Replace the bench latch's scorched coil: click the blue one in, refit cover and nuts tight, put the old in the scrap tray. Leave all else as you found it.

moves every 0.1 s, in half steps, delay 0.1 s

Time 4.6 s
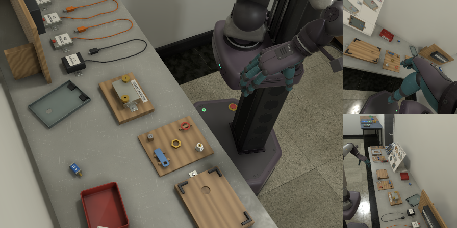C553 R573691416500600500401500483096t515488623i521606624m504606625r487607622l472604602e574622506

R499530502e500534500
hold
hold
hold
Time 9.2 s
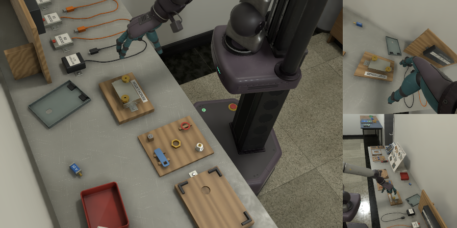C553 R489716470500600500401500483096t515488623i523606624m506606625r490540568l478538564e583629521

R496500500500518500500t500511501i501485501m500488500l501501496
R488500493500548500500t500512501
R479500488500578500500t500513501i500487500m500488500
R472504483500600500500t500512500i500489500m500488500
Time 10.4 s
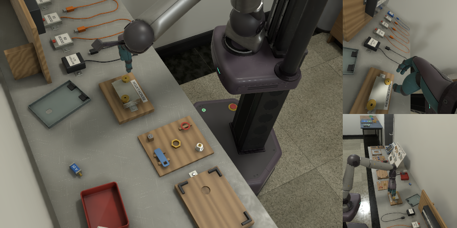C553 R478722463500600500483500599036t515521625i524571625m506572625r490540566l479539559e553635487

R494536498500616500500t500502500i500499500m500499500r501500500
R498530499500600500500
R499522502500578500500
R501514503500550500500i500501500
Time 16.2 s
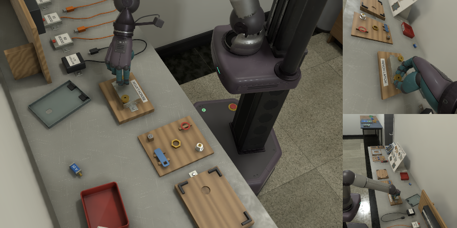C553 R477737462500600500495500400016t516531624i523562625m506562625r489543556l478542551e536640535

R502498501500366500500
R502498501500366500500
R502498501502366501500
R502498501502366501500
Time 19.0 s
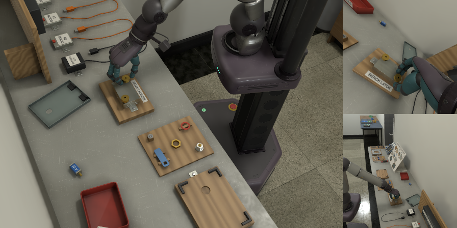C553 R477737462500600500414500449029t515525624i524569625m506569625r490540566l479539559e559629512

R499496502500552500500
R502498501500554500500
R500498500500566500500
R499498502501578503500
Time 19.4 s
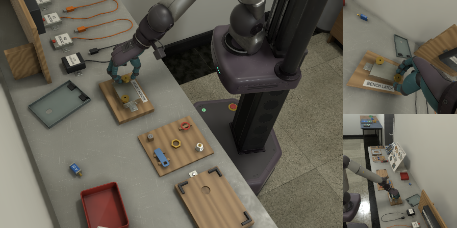C553 R477737462501600500402501478029t515525624i524569625m506569625r490540566l479539559e563629505

R499498502501588503500
R499496502501604503500
R499498502499620502500
R502498501499630502500
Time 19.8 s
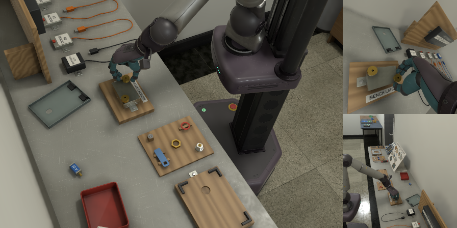C553 R477737462501600500404501528029t515525624i524569625m506569625r490540566l479539559e561631497

R502500501500632500500
R504500500501634498500
R504502500501634498500
R504502500501634498500
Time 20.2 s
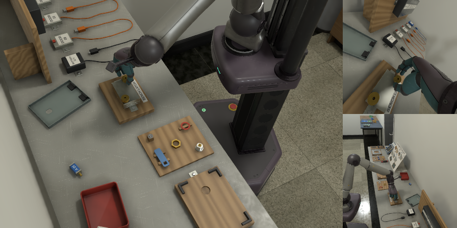C553 R477736462499600500452500588029t515524624i524569625m506569625r490540566l479539559e553636483

R504502501499634497500t500504500i500497500m500496500
R502502501498634499500
R502500501498622499500m500496500
R502500501499584497500t500499500i500497500m500496500
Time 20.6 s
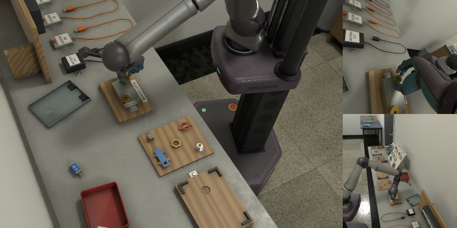C553 R477736462499600501530500595025t515527624i524566625m506566625r490540566l479539559e541646472

R502500501497542497500i500497500m500496500
Ri500497500m500499500
Rt500502500i500501500
Rt501510498i499498499m500496498r500500499l500501499
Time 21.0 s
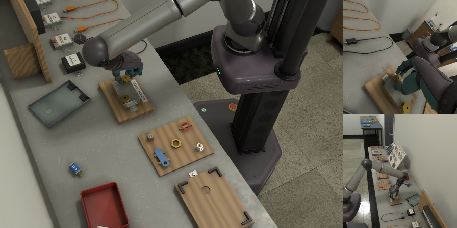C553 R477736462500600501562499578022t515526624i524563625m506564625r490540566l479539559e536650470

Rt501518495i499494498m500492497r500500497l501500497
Rt502520494i499492498m500490496
R501498503500474500500t501513496i499495499m500493497r500500497l501500497
R503498503499430502500t500509498i499496499m500494498r500500497l501500497
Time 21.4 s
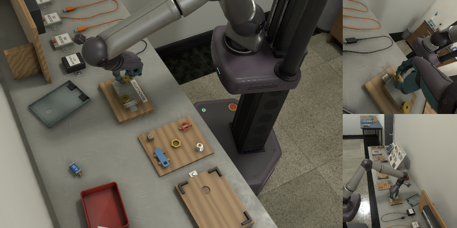C553 R477737461500600500562500578017t515531623i524562624m506563625r490540564l479539558e536650470

R503498503499392502500t500508498i499497499
R501498503500374500500r500500497l500500498
R501498503500368500500m499495498r500501497l500500498
R501498503500368500500t500511497l500501498
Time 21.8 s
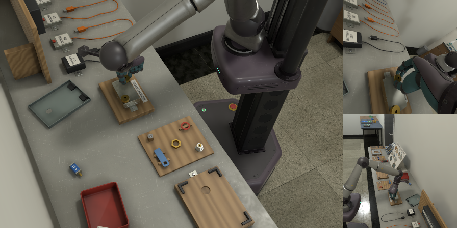C553 R477737462500600500515500599017t516530624i523562624m506562625r490540560l479539554e544644473

R501498503500368500500t499509498i500498500m500496499r500501498
R501498503502368501500t499510497m500495498r500501498l500501499
R501498503499368502500t499512496i500497499l500501499
R501500503499368502500t499513496r500501499
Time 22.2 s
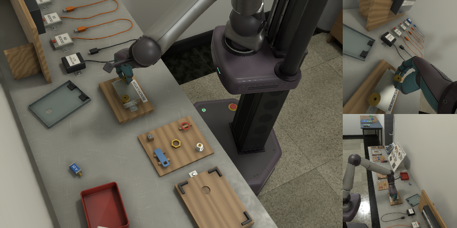C553 R477736462501600500439500580017t516529624i523562625m506562625r490541557l479540552e555635485

R503498503499378502500l500501499
R503498503499392502500r499501499
R503498503500404500500t499512497r499501499
R500498504500418500500
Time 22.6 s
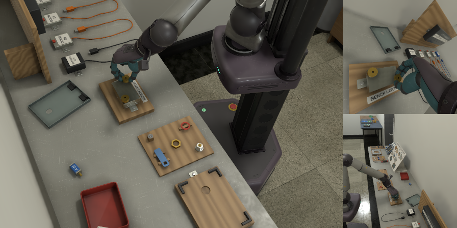C553 R477737461500600500401500517016t516531623i524562624m506562625r490542556l478541551e562630499

R499498504497432501500
R499498504497444501500t498509497i499495499m500493498
R499500504497450501500
R499500504500450500500
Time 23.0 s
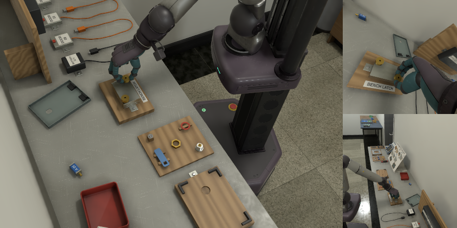C553 R477737461501600500404501473016t516531624i524563625m506563625r490543556l478541551e563629506

R499500504500450500500
R500500504500448500500
R500500504500446500500
R501498503498442499500e460512553
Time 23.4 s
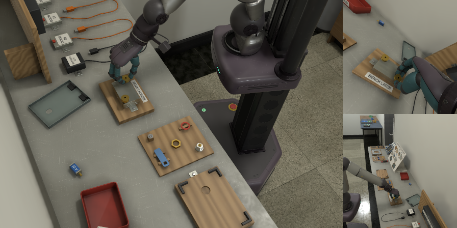C553 R477737461500600501416500445016t516531623i524562625m506562625r490543556l478541551e559630513

R499498502498442499500
R499498502498426499500
R499498502498402499500
R499498502498380499500
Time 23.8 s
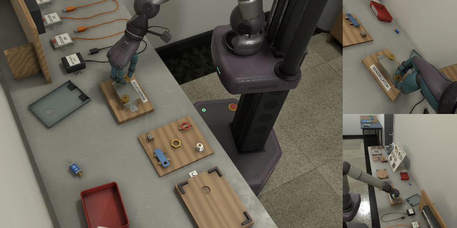C553 R477737461500600501441501419016t516531623i524562625m506562625r490543556l478541551e551632522

R499498502498370499500
R501498503498366499500
R501500503498366499500
R500500504501366498500t497511497m501495498
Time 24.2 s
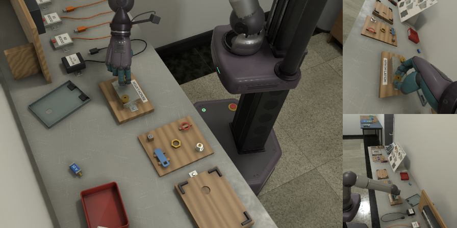C553 R477736461499600500510500401016t516530624i524562625m506562625r490543556l478541551e533642534

R501500503501366498500
R501500503503366499500
R499500502503366499500
R499500502503366499500
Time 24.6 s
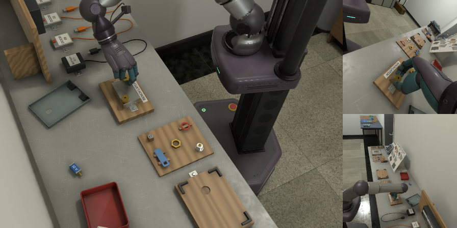C553 R477736462499600499579500438017t515530624i524562625m507563625r490543556l478541551e514656532

R501500503503366499500
R502500501504394500500t500505499i500498500m500497499
R502500501504436500500t500499500i500501500m500499500
R501500503504500501500t500498500i500502500m500502500
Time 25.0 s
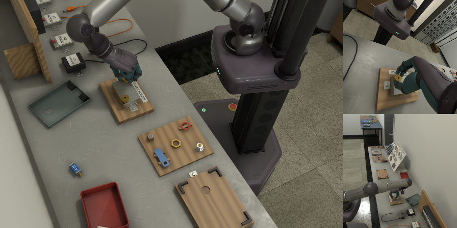C553 R477736462500600499600500510017t515530624i524562625m507563625r490543556l478541551e505664521

R501500503502562501500t499496500i500505500m500505500
R500500504502606501500
R500498504501626498500t500498500
R501498503501632498500t500499500i500502500m500502500r500498503l501498502
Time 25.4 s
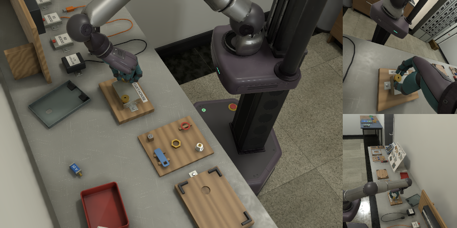C553 R477737461499600500599501489025t515526624i524566625m507567625r490543556l478541551e507662524

R501498503500634500500t500499500r500498506l501498505
R501498503500634500500i500502500r500498506l500499504
R501498503500634500500r500500503l500499503
R501498503498634499500r500500502l500500502
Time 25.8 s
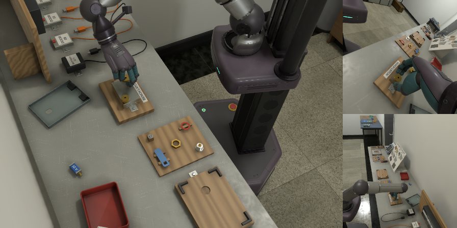C553 R477736461500600501562501421028t515525624i524568625m507569625r490540561l478539555e519652534

R501500503500634500500r500500502
R503500503500634500500r500499503l501500502
R503500503500634500500r500500502
R502500505499620502500r500500502l501500502
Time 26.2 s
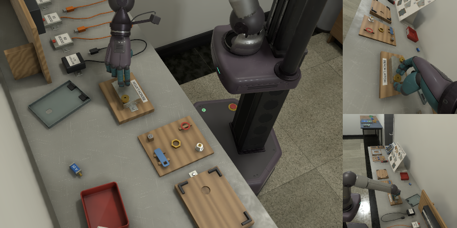C553 R477736461501600501487501401029t514525624i524569625m507569625r490540564l478539557e538639532

R501500503499594502500
R501498503499574502500l500500502
R502498501501562503500l500500501
R502496501501558503500
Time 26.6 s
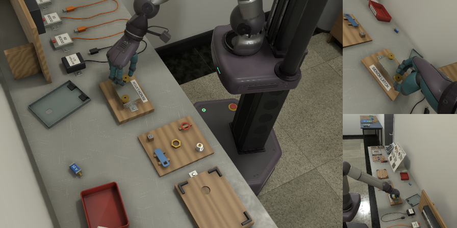C553 R477737462501600500431501428029t514525624i524569625m507569625r490540566l479539559e553631519

R502496501499556502500e536492452
R502496501500554500500
R502498501500552500500
R502498501500552500500
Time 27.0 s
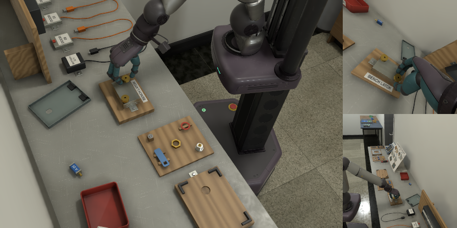C553 R477737462500600500411501455029t514525624i524569625m507569625r490540566l479539560e560629510

R500498500499552502500
R499496502499564502500
R499496502499576502500
R499496502501586503500
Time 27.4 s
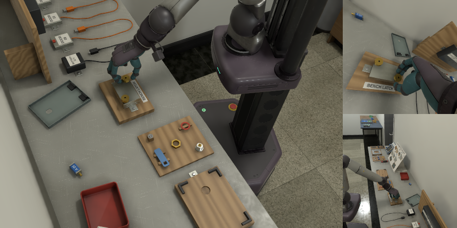C553 R477737462501600500401501485029t514525624i524569625m507569625r490540566l479539560e563629504

R499498502501602503500
R499498502500616500500
R500498500500628500500
R502500501500632500500
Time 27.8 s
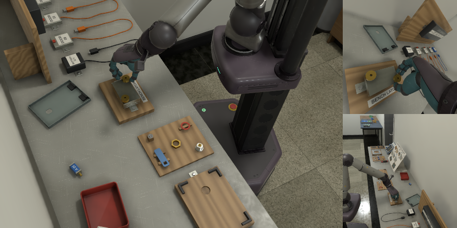C553 R477736462500600500409500542029t514525624i524569625m507569625r490540566l479539560e560631494

R504502500500634500500
R504502500500634500500
R504502500499634497500t501500501
R504502501499634497500t501503500i500496500m500495500
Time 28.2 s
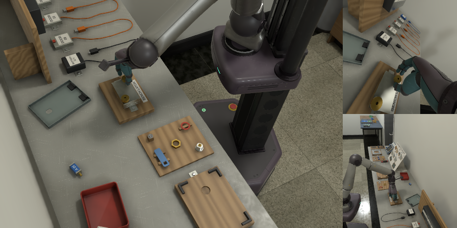C553 R477736462499600500467500594029t514525624i524569625m507569625r490540566l479539560e551638479

R504500501499634497500t500504500
R502500501499628497500t500505500i500496500m500495500
R502500501499592497500t500499500i500496500m500496500
R502500501496550499500i500496500
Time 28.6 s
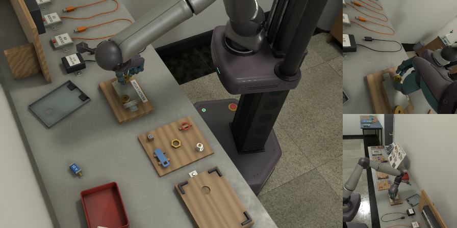C553 R477736462499600501544499590022t515527624i524565625m507564625r490540566l479539560e540648470

R502500501496518499500t501504499i499499500m499498499
Rt501511498i499499499m499496498r500500497l501500498
Rt501515497i499497499m499494497l501500497
Rt500508498i500498499m500496498r500500497
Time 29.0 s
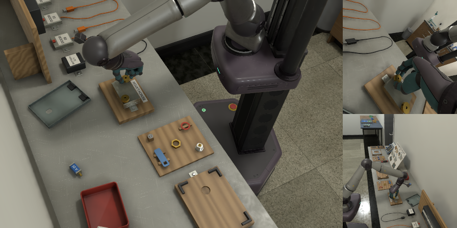C553 R477736462500600500563500578019t515529624i523563625m506563625r490540565l479539559e536650470

R503500503500480500500t501508498i499496499m500494498r500500497l501500497
R503500503500438500500r500500497
R501500503500400500500l500500498
R501498503500376500500t500509497r500501497l500500498
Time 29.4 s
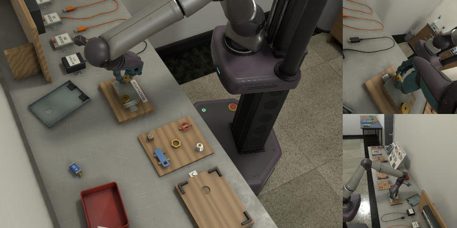C553 R477736462500600500552500585017t516530624i523562624m506562625r490540561l479539555e538649470

R501498503500370500500t499510497l500500498
R501498503500368500500i500497499r500501497l500501498
R501498503500368500500t499512497i500496499m500494498
R501498503500366500500t499513497r500501498l500501499
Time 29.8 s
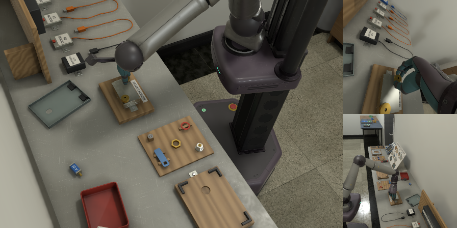C553 R477736462500600500479500598017t516530624i523562624m506562625r490541558l479539553e550640477

R501498503499368502500t498513496l500501499
R501500503499368502500r500501499
R503500503499374502500r499501499l500501499
R503500503499388502500
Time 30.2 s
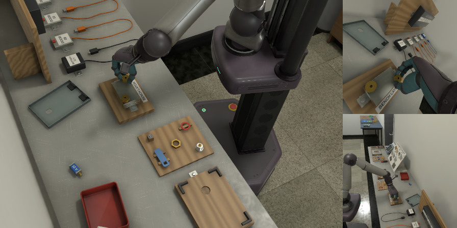C553 R477736461501600500415501553017t516530624i523561624m506561625r490542557l478541552e560632491

R503500503499402502500
R501500503500416500500
R500500504500430500500
R500498504498442499500
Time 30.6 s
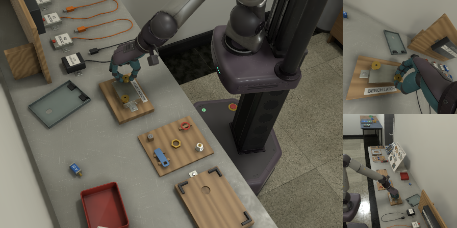C553 R477736461501600501400501492016t516531623i524562625m506562625r489542556l478541551e564629502

R500500504497448501500
R499500504498450499500
R499500504498450499500
R499500504498450499500
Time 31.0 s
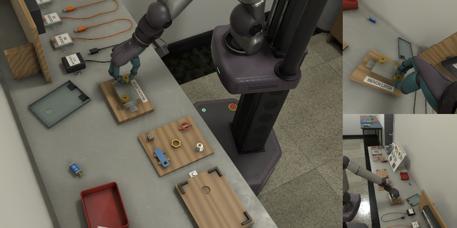C553 R477736461500600501409500459016t515531623i524562625m506563625r489542556l478541551e562629508

R499500504498448499500
R499500504498446499500
R499498504496446499500t498511497m500493497r500501500
R499498502497434497500
